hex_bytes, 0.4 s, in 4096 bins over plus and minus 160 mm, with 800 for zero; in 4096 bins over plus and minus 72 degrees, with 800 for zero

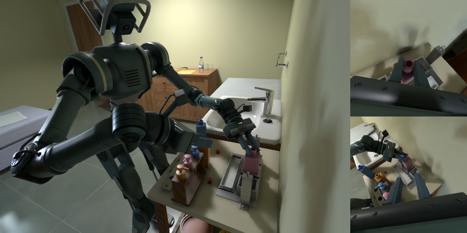R 50 259 406, 72 53 45, 53 0 -85, 30. L 251 415 555, 31 56 -77, -93 1 -37, 23. Base. Camera 546, -3 42 91, 100 8 0

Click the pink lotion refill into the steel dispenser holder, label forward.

7FD802805800800800BB277F7F78548037F77FBDEF800800800
